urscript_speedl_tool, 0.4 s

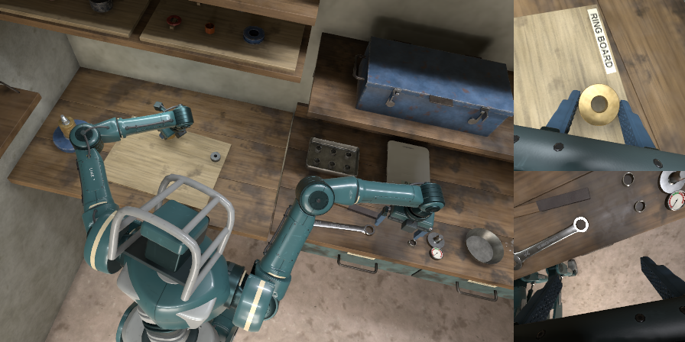R 511 1023 428, 0 100 0, 94 0 -34, 110. L -242 1157 850, -37 86 35, 70 1 72, 53. Base. Camera 2096, 7 86 51, 100 -8 0

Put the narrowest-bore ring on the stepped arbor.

speedl(in_tool([0.000, 0.000, 0.000, 0.00, 0.00, 0.00]), a=5) # right
rq_move(0) # right
speedl(in_tool([0.175, -0.147, -0.011, 0.11, 0.01, -0.18]), a=5) # left
rq_move(154) # left
set_base([0.000, 0.000, 0.000])
